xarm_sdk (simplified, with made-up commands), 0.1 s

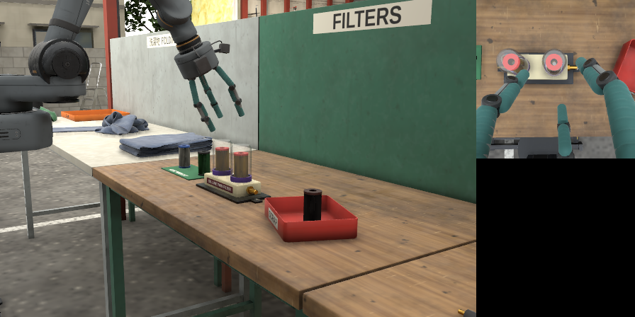R 585 -99 223, 45 -2 -89, 60 -73 32, 84. Camera -85 -1258 357, 52 84 -18, 85 -53 0
arm.set_servo_cartesian([585.1, -98.6, 222.6, 160.1, -18.4, 46.1])
arm.set_gripper_position(557)

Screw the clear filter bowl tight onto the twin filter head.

arm.set_servo_cartesian([578.9, -97.1, 225.6, 157.1, -19.4, 49.1])
